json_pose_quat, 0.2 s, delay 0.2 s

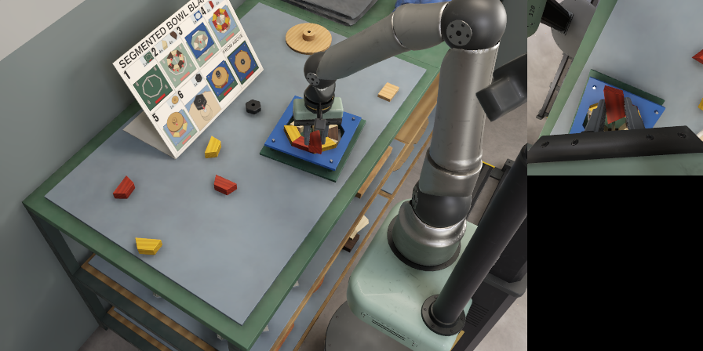R 376 -75 131, 0 1 -100, 81 59 0, 29. Camera -18 739 1162, 34 -50 -80, -84 -55 -1
{"arm": {"position": [0.376, -0.075, 0.131], "rotation": [0.004, -0.454, -0.891, -0.003], "gripper": 0.029}}

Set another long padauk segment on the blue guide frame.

{"arm": {"position": [0.361, -0.163, 0.112], "rotation": [0.005, -0.644, -0.765, -0.002], "gripper": 0.018}}
